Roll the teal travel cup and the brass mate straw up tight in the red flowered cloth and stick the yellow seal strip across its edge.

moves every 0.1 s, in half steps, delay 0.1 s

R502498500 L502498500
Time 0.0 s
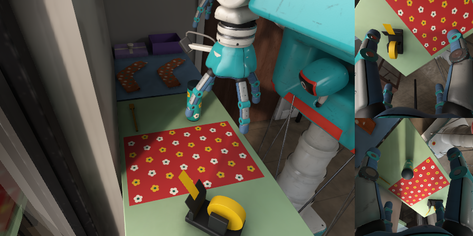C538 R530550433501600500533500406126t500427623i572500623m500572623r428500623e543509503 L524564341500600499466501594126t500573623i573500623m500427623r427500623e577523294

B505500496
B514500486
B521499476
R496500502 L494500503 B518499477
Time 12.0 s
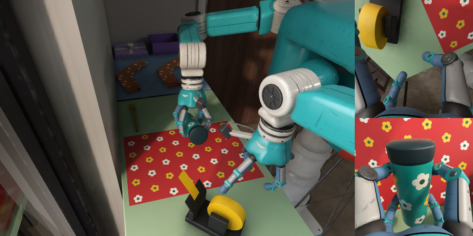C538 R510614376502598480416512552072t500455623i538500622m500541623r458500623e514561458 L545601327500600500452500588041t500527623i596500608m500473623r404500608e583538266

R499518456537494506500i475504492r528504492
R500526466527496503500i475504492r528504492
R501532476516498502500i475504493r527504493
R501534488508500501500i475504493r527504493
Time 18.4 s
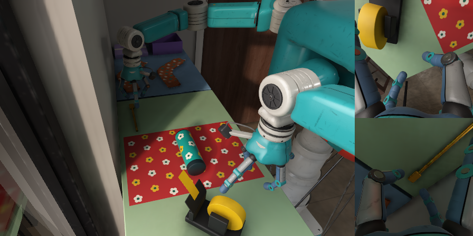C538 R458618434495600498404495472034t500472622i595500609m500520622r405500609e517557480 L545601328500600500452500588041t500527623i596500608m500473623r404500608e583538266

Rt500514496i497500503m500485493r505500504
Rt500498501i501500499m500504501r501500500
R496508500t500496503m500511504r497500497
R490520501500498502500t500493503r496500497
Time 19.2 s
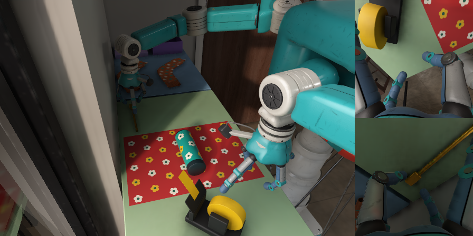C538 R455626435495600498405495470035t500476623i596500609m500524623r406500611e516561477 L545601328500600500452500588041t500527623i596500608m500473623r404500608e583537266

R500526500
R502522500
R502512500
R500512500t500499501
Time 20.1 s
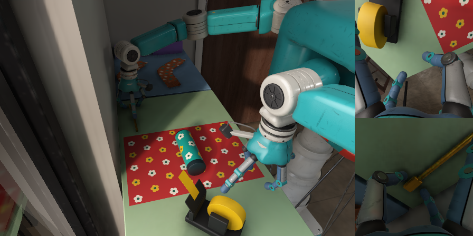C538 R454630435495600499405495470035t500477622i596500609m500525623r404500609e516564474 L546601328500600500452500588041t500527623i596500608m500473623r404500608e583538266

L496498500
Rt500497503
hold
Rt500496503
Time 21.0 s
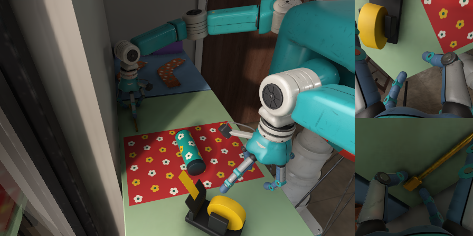C538 R454630435495600499405495469028t500480624i596500609m500521623r404500609e516563474 L545601328500600500452500588041t500527623i596500608m500473623r404500608e582538266

Rt500506500m500494500
Rt500506500m500494500
Rt500506500m500494500
Rt500504498m500495497
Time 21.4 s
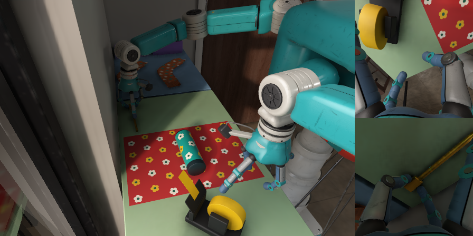C538 R454630435495600499405495470017t500486624i596500609m500516624r404500609e516563475 L545601328500600500452500588041t500527623i596500608m500473623r404500608e582538266

Rt500508495i497500502m500487493r503500503
Rt500513492i495500504m500480488r505500504
Rt500514492i495500504m500480488r505500504
R502488502i495500504r505500504
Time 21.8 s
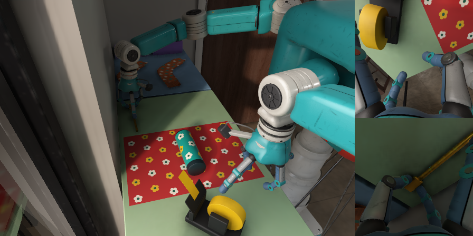C538 R454630435495600499405494470015t500487623i593500611m500515623r407500611e516563475 L545601327500600500452500588041t500527623i596500608m500473623r404500608e582538266

R502472502i495500504r505500504
R502448500i495500504m500482489r506500504
R502418500t500510494i494500504m500480488r506500504e495456509
R517404492t500509495i494500504r506500504e496448515
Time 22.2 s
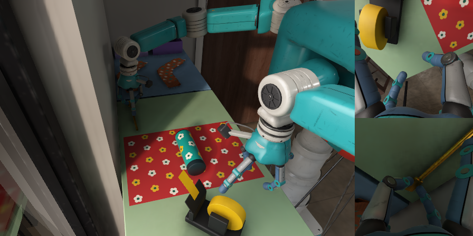C538 R454622435495600499405494470010t500490621i588500615m500514623r413500616e516558477 L545601328500600500452500588041t500527623i596500608m500473623r404500608e582538266

R542408477502502498500i494500504r506500503e505452522
R570434460i494500503r506500503e505466522
R590468445500502498500
R603492436500502498500i498500501m500479487r505500503
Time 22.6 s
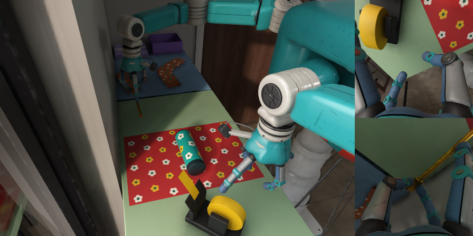C538 R462607430495600499405495471010t500490621i582500619m500514623r419500619e516551480 L545601328500600500452500588041t500527623i596500608m500473623r404500608e583538266

R607498433500502498500i497500501
R609496433502502496500
R609496433
R607498433500502496500t500508496i498500501
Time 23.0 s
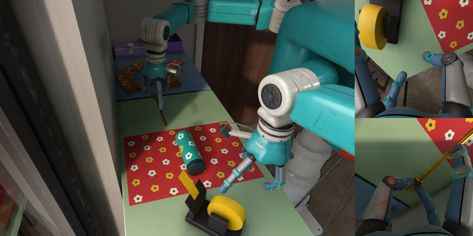C538 R484607415497600500404497472010t500490621i577500621m500514623r424500622e517551481 L545601328500600500452500588041t500527623i596500608m500473623r404500608e582538266

R607498435e491500461
R607498435500502498500e491498453
R607498435500502498500
R585518448500502496500
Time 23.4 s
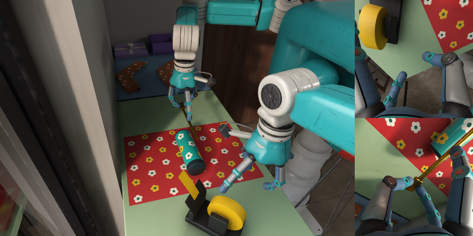C538 R510607399498600500404498473011t500490622i576500622m500514623r424500622e514552469 L545601328500600500452500588041t500527623i596500608m500473623r404500608e583538266

R545548471500502498500
R509568495500502498500
R483566510
R475554513
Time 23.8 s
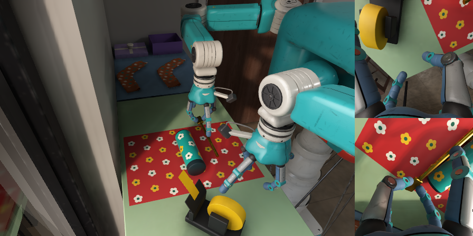C538 R518616394500600500403500474011t500490622i576500622m500514623r424500622e514557465 L545601327500600500452500588041t500527623i596500608m500473623r404500608e583538266

R479542508
R486534502m500479486r499500499
R490530497
R494522499
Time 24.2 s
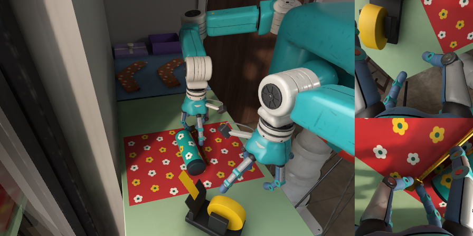C538 R513627395500600500403500474011t500490622i576500622m500514623r424500622e515564466 L545601327500600500452500588041t500527623i596500608m500473623r404500608e583538266

Rt500508496m500478486r501500500
hold
hold
hold
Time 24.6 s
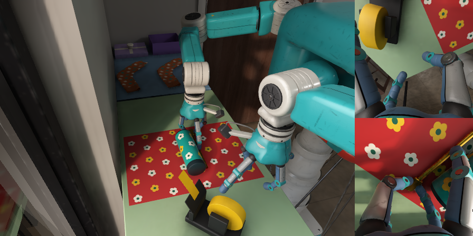C538 R512629395500600500403500474011t500489622i576500622m500513623r425500622e515564466 L545601328500600500452500588041t500527623i596500608m500473623r404500608e583538266

hold
hold
L504498500
hold
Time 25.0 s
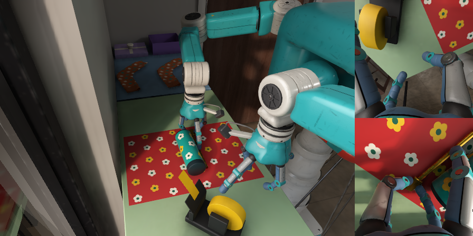C538 R512629395500600500403500474011t500489622i576500622m500513622r425500622e515564466 L545601328500600500452500588041t500527623i596500608m500473623r404500608e583538266

hold
L502496502
hold
Rt500505498m500489494
Rt500501500m500499500
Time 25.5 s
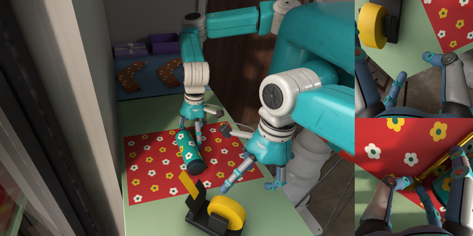C538 R512629395500600500403500474011t500489622i576500622m500513622r425500622e515564466 L545601328500600500452500588041t500527623i596500608m500473623r404500608e583538266

Rt500498500m500502500
Rt500497500m500503500
R500498500t500496500m500504500
Rt500491500i505500498m500509500r494500497
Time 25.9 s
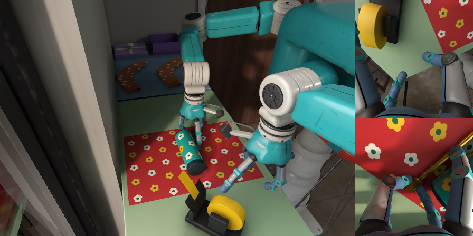C538 R512629395500600500403500474014t500487623i576500622m500514622r425500622e515564466 L545601328500600500452500588041t500527623i596500608m500473623r404500608e583538266

Rt500487500i512500493m500513500r487500493
Ri516500490r486500492
Ri514500491m500507501r489500493
Ri510500493r491500493
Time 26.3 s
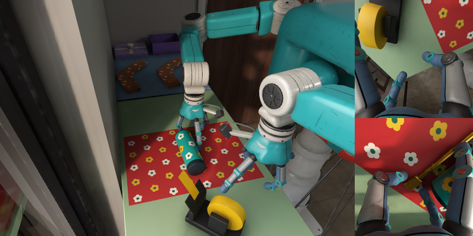C538 R512629395500600500403500474036t500475623i585500617m500525622r415500617e515564466 L545601328500600500452500588041t500527623i596500608m500473623r404500608e583538266

R502496500i506500495r493500495
Rr494500495
R504488500r497500498
R504474502i503500497r498500498
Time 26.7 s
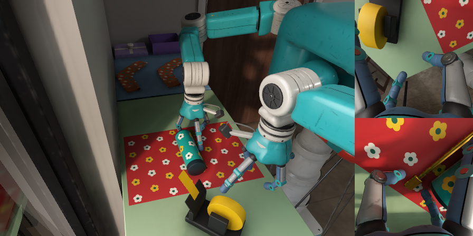C538 R512629395500600500403500474042t500473623i594500610m500528623r406500610e515564466 L545601328500600500452500588041t500527623i596500608m500473623r404500608e583538266

R508458503500496500500i503500497
R515446504500490500500
R525452507500478500500
R533476506500464500500e500482502
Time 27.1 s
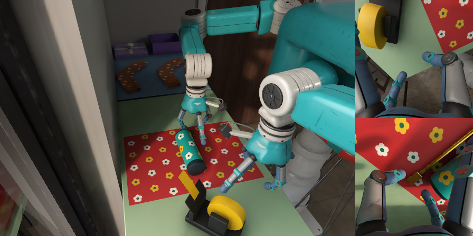C538 R514620395500600500405499469042t500473623i593500611m500528623r404500609e514559467 L545601328500600500452500588041t500527623i596500608m500473623r404500608e583538266

R541498507502452500500e500490502
R547506509500442502500
R553508510500436502500 L505504505
R553506510500432500500 L508508517
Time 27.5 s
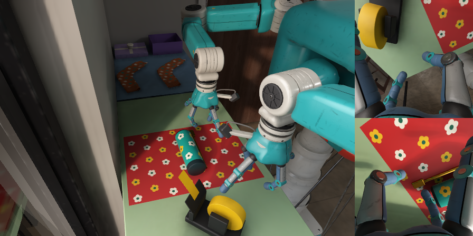C538 R522619397499600500419500441042t500473623i593500611m500528623r404500608e514558468 L545601328500600500452500588041t500527623i596500608m500473623r404500608e583538266

R553506510500432500500 L512520535
R553506510500434500500 L518534554
R550504510500438500500 L522546572
R545504509502444500500 L528556585
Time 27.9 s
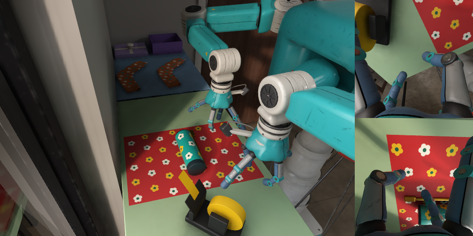C538 R535621399500600500463500407042t500473623i593500611m500528623r404500608e515559467 L548607336500600500452500588041t500527623i596500608m500473623r404500608e575542272

R537504506500454500500 L528556587500498500500
R531502504500464500500 L525550580
R523500505500472500500 L522540564502500500500
R517500504500482500500 L515526543
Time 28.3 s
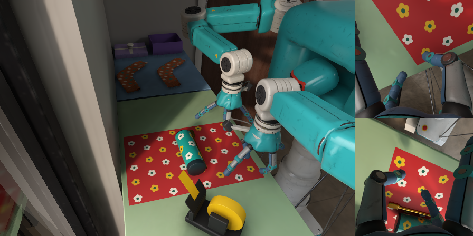C538 R542623400500600500494500400042t500473623i593500611m500528623r404500608e514559465 L553619354500600499451501587041t500527623i596500608m500473623r404500608e564551285

R510500501500490500500 L509514523
L505504509
L502498502
hold
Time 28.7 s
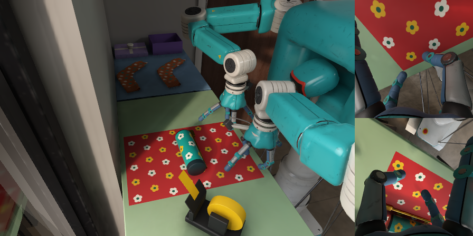C538 R543623400500600500501500400042t500473623i593500611m500528623r404500608e514560465 L555623358500600500451500587041t500527623i596500608m500473623r404500608e563553288

hold
R500508504 L502510502
R501520508 L502522504
R503526506500498500500 L502528504
